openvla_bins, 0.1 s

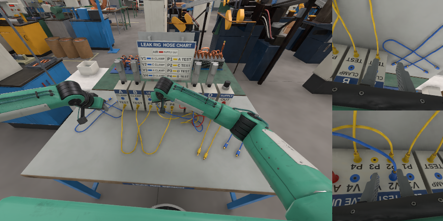R -35 -51 742, -12 25 96, -98 15 -16, 35. L -338 -9 647, 4 25 97, -100 -6 6, 35. Base. Camera 1461, 0 -70 -71

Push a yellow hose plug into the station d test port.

140 138 123 128 104 104 80 128 128 128 128 128 128 80 128 128 128
